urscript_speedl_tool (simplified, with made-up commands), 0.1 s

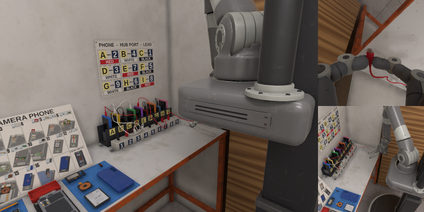R 285 387 969, 3 96 28, -99 -1 13, 5, tips 0 -16 157, 30 127 155, 0 12 158, -30 125 156. Base. Camera 1267, -1 27 96, 100 4 0

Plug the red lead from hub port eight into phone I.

speedl(in_tool([0.043, -0.020, 0.084, -0.25, -0.14, -0.41]), a=5)
rq_move(249)
set_thumb([0.000, 0.000, 0.000])
set_index([0.000, 0.000, 0.000])
set_middle([0.000, 0.000, 0.000])
set_ring([0.000, 0.000, 0.000])
set_base([0.000, 0.000, 0.00])
